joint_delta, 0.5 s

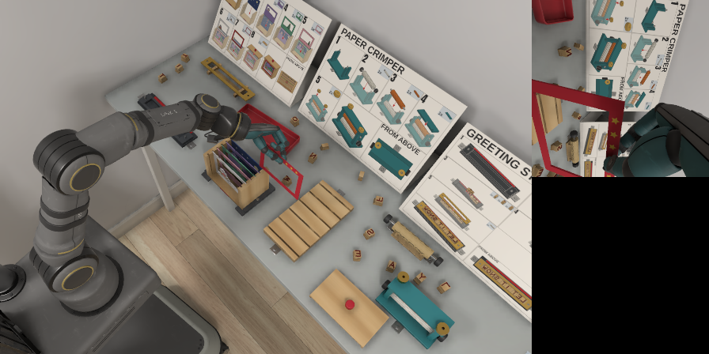R joints 9 18 5 102 -78 46 38, 537 -190 230, -14 -78 -61, 99 -17 -2, 0, tips 13 34 104, 14 46 105, 6 37 60. Torso joints 542. Base. Camera 55 -513 1079, 42 32 -85, 61 -79 1

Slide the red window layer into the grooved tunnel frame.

R363433562629465663688500t500502499i500498499m500500500 B500500500
